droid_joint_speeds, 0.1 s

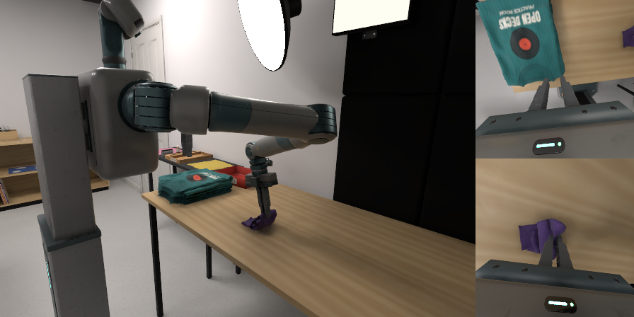R joints 85 32 -112 112 -107 81 -101, 523 -188 56, 2 -22 -98, 9 -97 22, 9. L joints 84 54 -79 138 92 -97 84, 423 239 248, 0 1 -100, 0 -100 -1, 30. Torso joints 752. Base. Camera -214 -867 512, 64 74 -22, 76 -65 0

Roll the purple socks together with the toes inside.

[0.04, -0.42, -0.16, -0.14, 0.07, 0.45, 0.19, 0.95, 0.00, 0.00, 0.00, 0.00, 0.00, 0.00, 0.00, 0.77, 0.000, 0.000, 0.000, 0.00]
